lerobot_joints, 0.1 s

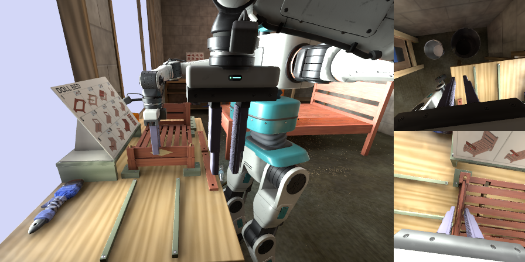R joints 83 13 -91 80 -96 87 83, 489 -24 106, -1 0 -100, -28 -96 0, 30. L joints 93 71 -76 104 -85 105 -70, 419 379 254, 0 0 -100, 97 -25 0, 24. Torso joints 396. Base. Camera 561 625 425, -32 -88 -36, -94 34 1
{"right_j1.pos": 83.2, "right_j2.pos": 13.1, "right_j3.pos": -90.6, "right_j4.pos": 79.7, "right_j5.pos": -95.8, "right_j6.pos": 86.7, "right_j7.pos": 82.8, "right_grip.pos": 23, "left_j1.pos": 92.6, "left_j2.pos": 70.7, "left_j3.pos": -76.2, "left_j4.pos": 104.5, "left_j5.pos": -84.8, "left_j6.pos": 105.5, "left_j7.pos": -70.2, "left_grip.pos": 19, "t1.pos": 395.9, "forward.pos": 0.0, "left.pos": 0.0, "turn_left.pos": 0.0}

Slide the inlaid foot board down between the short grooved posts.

{"right_j1.pos": 83.2, "right_j2.pos": 13.1, "right_j3.pos": -90.6, "right_j4.pos": 79.8, "right_j5.pos": -95.8, "right_j6.pos": 86.7, "right_j7.pos": 82.8, "right_grip.pos": 39, "left_j1.pos": 92.6, "left_j2.pos": 70.7, "left_j3.pos": -76.2, "left_j4.pos": 104.5, "left_j5.pos": -84.8, "left_j6.pos": 105.5, "left_j7.pos": -70.2, "left_grip.pos": 19, "t1.pos": 395.9, "forward.pos": 0.0, "left.pos": 0.1, "turn_left.pos": 0.0}
